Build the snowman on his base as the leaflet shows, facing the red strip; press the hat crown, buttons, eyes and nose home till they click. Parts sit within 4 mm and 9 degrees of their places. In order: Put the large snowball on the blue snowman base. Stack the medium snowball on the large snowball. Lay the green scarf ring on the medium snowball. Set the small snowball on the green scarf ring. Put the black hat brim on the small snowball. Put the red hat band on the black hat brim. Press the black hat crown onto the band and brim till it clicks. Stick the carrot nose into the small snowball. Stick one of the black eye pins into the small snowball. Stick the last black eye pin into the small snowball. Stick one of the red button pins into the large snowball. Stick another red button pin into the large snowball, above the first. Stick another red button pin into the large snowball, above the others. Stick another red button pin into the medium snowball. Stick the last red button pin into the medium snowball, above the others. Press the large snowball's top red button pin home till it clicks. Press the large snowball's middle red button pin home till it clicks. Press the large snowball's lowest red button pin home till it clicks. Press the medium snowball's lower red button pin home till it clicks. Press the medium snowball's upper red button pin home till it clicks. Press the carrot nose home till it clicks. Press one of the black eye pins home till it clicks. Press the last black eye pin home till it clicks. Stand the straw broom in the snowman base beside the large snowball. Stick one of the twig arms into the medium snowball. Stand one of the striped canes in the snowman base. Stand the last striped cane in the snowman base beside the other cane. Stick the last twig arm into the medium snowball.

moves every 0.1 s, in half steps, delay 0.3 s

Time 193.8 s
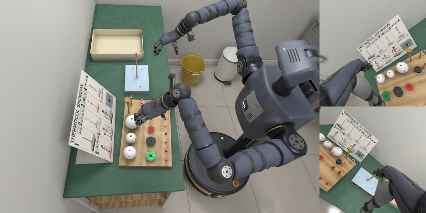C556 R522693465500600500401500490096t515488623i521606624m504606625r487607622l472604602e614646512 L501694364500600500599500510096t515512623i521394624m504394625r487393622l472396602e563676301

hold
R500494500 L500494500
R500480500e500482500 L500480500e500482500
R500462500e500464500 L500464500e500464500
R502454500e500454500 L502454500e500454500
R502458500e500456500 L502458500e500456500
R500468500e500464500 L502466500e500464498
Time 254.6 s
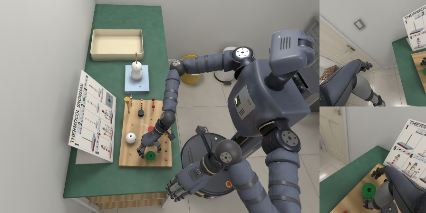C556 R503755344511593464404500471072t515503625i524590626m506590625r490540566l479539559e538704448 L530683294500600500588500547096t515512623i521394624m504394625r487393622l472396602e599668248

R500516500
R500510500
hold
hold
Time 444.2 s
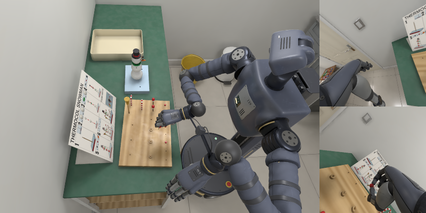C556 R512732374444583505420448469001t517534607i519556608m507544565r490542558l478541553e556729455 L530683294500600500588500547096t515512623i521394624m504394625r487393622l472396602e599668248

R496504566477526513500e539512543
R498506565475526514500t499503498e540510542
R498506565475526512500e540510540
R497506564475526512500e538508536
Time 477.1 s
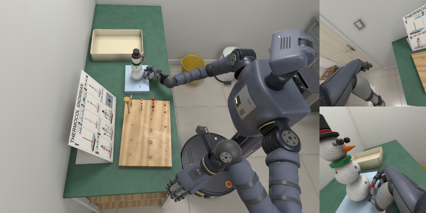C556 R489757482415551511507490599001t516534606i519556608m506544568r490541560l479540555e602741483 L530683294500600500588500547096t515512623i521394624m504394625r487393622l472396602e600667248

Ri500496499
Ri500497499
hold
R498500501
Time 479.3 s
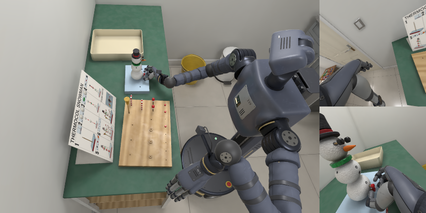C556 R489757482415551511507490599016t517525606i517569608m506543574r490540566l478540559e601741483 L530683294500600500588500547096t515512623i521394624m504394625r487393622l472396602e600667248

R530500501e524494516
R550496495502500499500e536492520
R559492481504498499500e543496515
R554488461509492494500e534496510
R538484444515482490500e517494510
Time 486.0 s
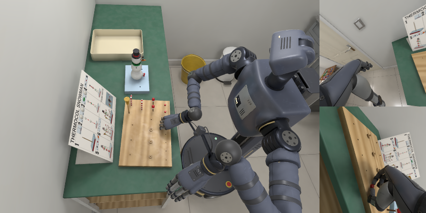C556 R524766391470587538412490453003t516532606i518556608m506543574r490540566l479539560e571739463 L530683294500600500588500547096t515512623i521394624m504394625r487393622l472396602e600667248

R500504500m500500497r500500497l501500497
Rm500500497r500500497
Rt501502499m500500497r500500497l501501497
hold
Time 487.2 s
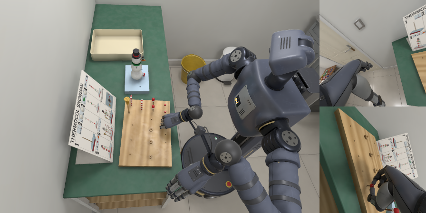C556 R524762391470587538412490453002t517534606i519556608m507544566r491541559l479541553e570739463 L530683294500600500588500547096t515512623i521394624m504394625r487393622l472396602e599667248

R463454536480522514500
R467460541476524516500
R472470543474524517500e513494533
R475474545474524517500
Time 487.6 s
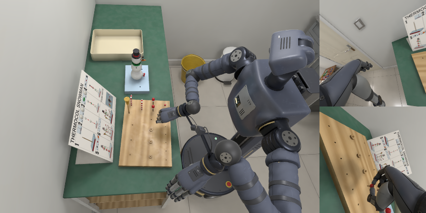C556 R517752395468589534410482460002t517533606i518556608m507544567r490541560l478541554e568737464 L530684294500600500588500547096t515512623i521394624m504394625r487393622l472396602e599667248

R477480546476524516500
R479482545476524516500
R482486546476524516500
R484488545476524516500i501496498m500499501l500499501
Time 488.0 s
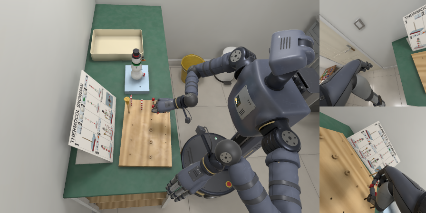C556 R511746403462590523408466481002t517533606i518556608m507544567r490541560l478541554e571736471 L530684294500600500588500547096t515512623i521394624m504394625r487393622l472396602e599668248

R485490545474526517500
R485490545474526517500
R487492544476524516500e525500520
R487494542476524516500e524500518
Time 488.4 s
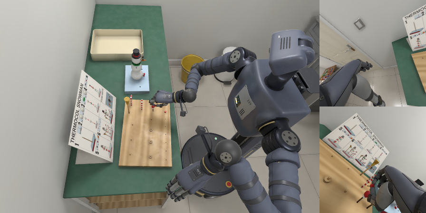C556 R507743413455588514411454505002t517533606i519556608m507544567r490541560l478540554e577736477 L530683294500600500588500547096t515512623i521394624m504394625r487393622l472396602e599668248

R487496544476524516500e527504513
R489496543476524516500e528506510
R489496543477524518500e525506507
R489498543476526516500e524506506
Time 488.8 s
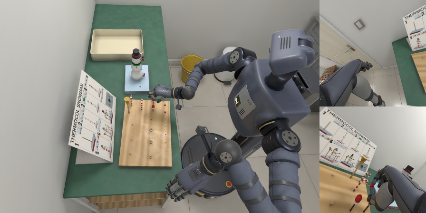C556 R503741422447585507420448530002t517533606i519556608m507543568r490541560l478540555e583737481 L530683294500600500588500547096t515512623i521394624m504394625r487393622l472396602e599667248

R491500542476526516500
R491500542474524517500
R491500542474524517500
R490500545476524516500
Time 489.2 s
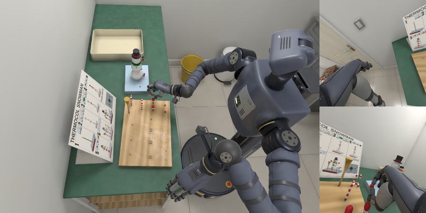C556 R501740431438579503434447553002t517533606i519556608m507543568r490541560l478540555e588738483 L530683294500600500588500547096t515512623i521394624m504394625r487393622l472396602e599668248

R490502545476526516500
R492504544476526516500e515508494
R492504544476524516500e514508497
R491504547476524516500e513508495
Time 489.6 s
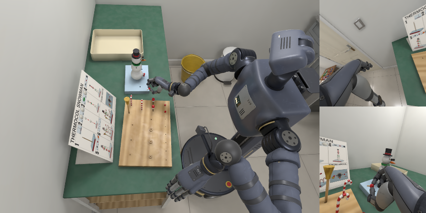C556 R498740440429571500451451573002t517533606i519556608m507543568r490541560l478540555e594740482 L530683294500600500588500547096t515512623i521394624m504394625r487393622l472396602e600667248

R491504549474524517500
R492506551474526517500
R493508552476526516500
R494510554476524516500
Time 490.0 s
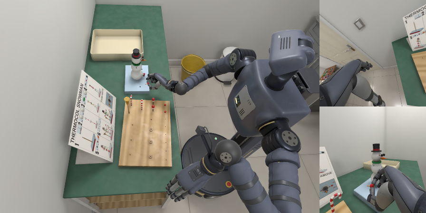C556 R496741450422562502471462588002t517533606i519556608m507543568r490541560l478540555e597742481 L530683294500600500588500547096t515512623i521394624m504394625r487393622l472396602e599668248

R493512557476524516500e509504496
R492514561475524514500
R494522571479520513500
R496534581486514508500
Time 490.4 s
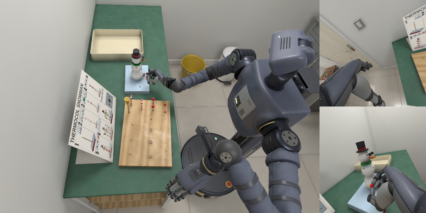C556 R494742461415553506492477597002t517533606i519556608m507543568r490541560l478540555e600744479 L530683294500600500588500547096t515512623i521394624m504394625r487393622l472396602e599668248

R501538573493508505500e524488527
R506538547
R507530523
hold
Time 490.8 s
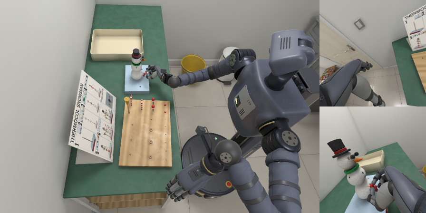C556 R493748477412547510506490599002t517533606i519556608m507543568r490541560l478540555e604744480 L530684294500600500588500547096t515512623i521394624m504394625r487393622l472396602e599668248

hold
hold
hold
hold
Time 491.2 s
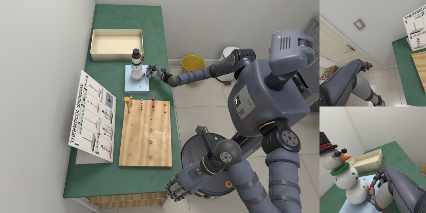C556 R494752482412547511507490599002t517533606i519556608m507543568r490541560l478540555e607742483 L530683294500600500588500547096t515512623i521394624m504394625r487393622l472396602e599668248

R497500499501498497500
R497500499500496496500
R496500500500494494500
R496500500500492494500
R496498500500494494500
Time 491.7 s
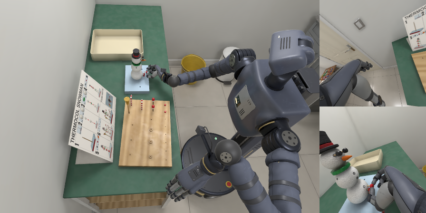C556 R493752482413548510506489599002t517533606i519556608m507543568r490541560l478540555e607742483 L530683294500600500588500547096t515512623i521394624m504394625r487393622l472396602e599668248

R496500500500496496500
R494500500501496497500
R491500499
R489500500
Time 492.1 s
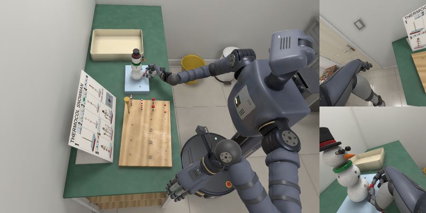C556 R492752481414551506501490599002t517533606i519556608m507543568r490541560l478540555e606741485 L530683294500600500588500547096t515512623i521394624m504394625r487393622l472396602e599668248

R491500499
R494500500
hold
hold
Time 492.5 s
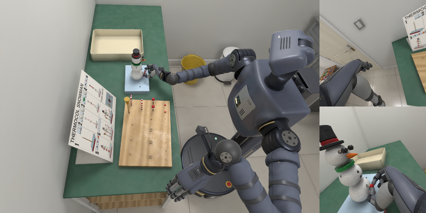C556 R491753481415552505499489599002t517533606i519556608m507543568r490541560l478540555e605741485 L530683294500600500588500547096t515512623i521394624m504394625r487393622l472396602e599668248

hold
hold
hold
R497500499
hold
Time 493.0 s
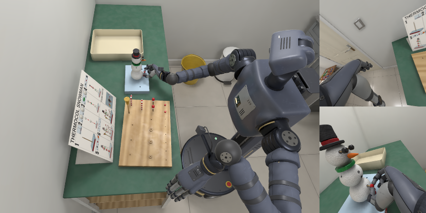C556 R490753481415552505499489599001t517533606i519556608m507543568r490541560l478540555e604741485 L530683294500600500588500547096t515512623i521394624m504394625r487393622l472396602e599668248

R497500499
R497498499
hold
R496498501t499501500
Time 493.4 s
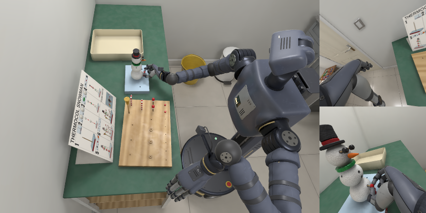C556 R490753481415552505499489599001t517533606i519556608m507543568r490541560l478540555e604741485 L530683294500600500588500547096t515512623i521394624m504394625r487393622l472396602e599668248

R496500501m500501499l501501499
R496502501t500502500i501495498r500500499
Rt500501499i500497498
R498502501
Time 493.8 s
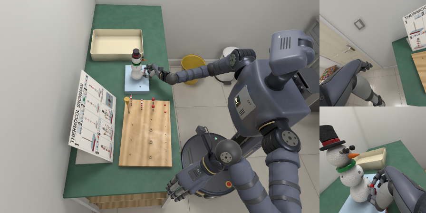C556 R490752481415552505499489599001t517533606i519556608m507543568r490541560l478540555e604741485 L530683294500600500588500547096t515512623i521394624m504394625r487393622l472396602e599668248

R498502501m500500501
R497502499r500500501l500500501
hold
hold
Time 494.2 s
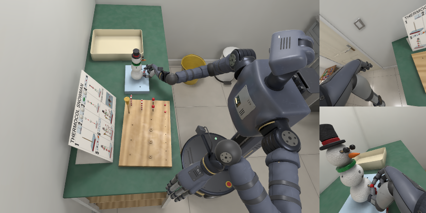C556 R489753481415552505499489599002t516533606i519556608m507544567r490542559l479541554e604741485 L530683294500600500588500547096t515512623i521394624m504394625r487393622l472396602e599668248

R500498500
hold
R498500501
hold
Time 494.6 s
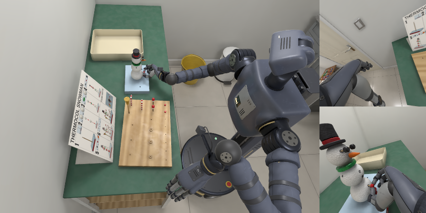C556 R489753481415552505499489599002t516533606i519556607m507544568r490542560l478541555e604741484 L530683294500600500588500547096t515512623i521394624m504394625r487393622l472396602e599668248

hold
R496500500
R494500500
R494500500
hold
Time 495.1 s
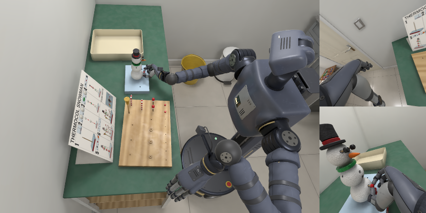C556 R489753481415552505499489599002t516533606i519556607m507544568r490542560l478541555e604741484 L530683294500600500588500547096t515512623i521394624m504394625r487393622l472396602e599668248

hold
Ri501496499l501500499
Rt501502500m500500499r500500499
Rt501502499i501495498m500500498r500500498
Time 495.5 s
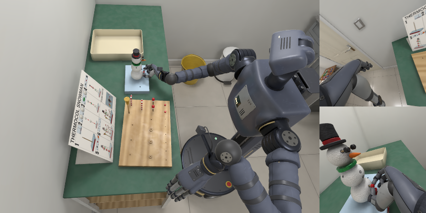C556 R489753481415552505499489599002t516534606i519556607m507544568r490542560l478541555e603741484 L530683294500600500588500547096t515512623i521394624m504394625r487393622l472396602e599668248

Rr500501498l500500498
Rm500500498r500501498
Rl500501499
Ri500497499
Rt500501500i500499500m500500501l500500501
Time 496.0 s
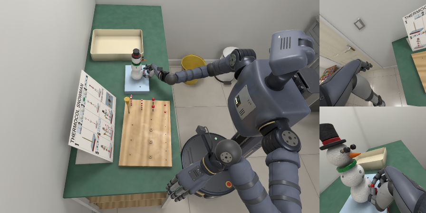C556 R489752481415552505499489599001t516534606i519556608m507544566r490542559l479541553e603741484 L530683294500600500588500547096t515512623i521394624m504394625r487393622l472396602e599668248

Rt500499500i500501500r500500501
Rt500497501i500502500
Rt500496500i500503499
Rt500495500i500504500
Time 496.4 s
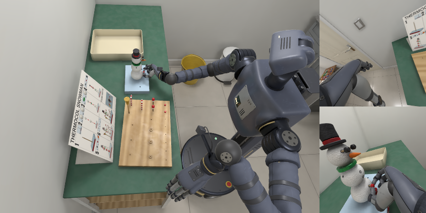C556 R489752481415552505499489599001t516534606i518557608m507544565r490542558l478541552e603741484 L530683294500600500588500547096t515512623i521394624m504394625r487393622l472396602e599668248

Rt500492501i499510500m500499504r500498503l501499502
Rt501495500m500500505l501498503
Rt501497500i499506500m500500506r500500502l501499503
Rm500500504r500500502l501499503
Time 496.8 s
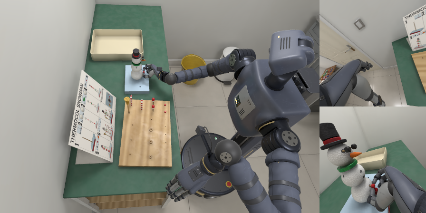C556 R488753481415552505499489599007t516530606i518560607m507544566r490542559l478541553e603741484 L530684294500600500588500547096t515512623i521394624m504394625r487393622l472396602e599668248

Rm500500503r500500502l500500502
Rr500500502l500500502
Rr500500502
Rr500500502l500500502
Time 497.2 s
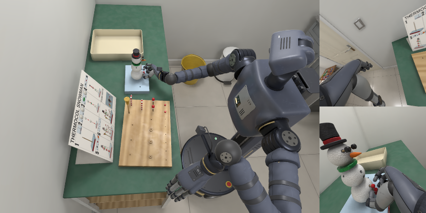C556 R488753481415552505499489599017t517525606i517569608m507544573r490541562l479539557e603741484 L530683294500600500588500547096t515512623i521394624m504394625r487393622l472396602e599668248

hold
R503500501r500499501
R520500501e515494511
R540498499e531490518
R555486491501498497500
R557474481505494496500
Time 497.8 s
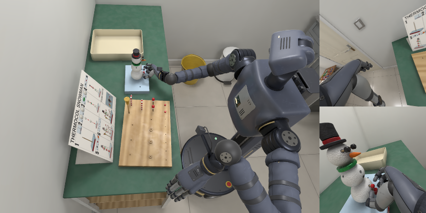C556 R489753481415552505499489599017t517525606i517569608m507544574r490540566l478539560e603741484 L530684294500600500588500547096t515512623i521394624m504394625r487393622l472396602e599668248

R548472468513486488500
R537476457519478482500
R528482452522474480500e502474532
R525486454522474480500e495474530
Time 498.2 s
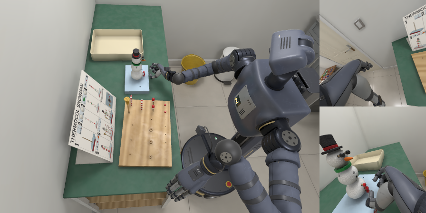C556 R500749479416554504496487599017t517525606i517569608m507544574r490540566l478539560e611739488 L530683294500600500588500547096t515512623i521394624m504394625r487393622l472396602e599667248

R519488456522474480500e491476527
R517490457520474481500
R516492459520474481500
R516494459522472478500
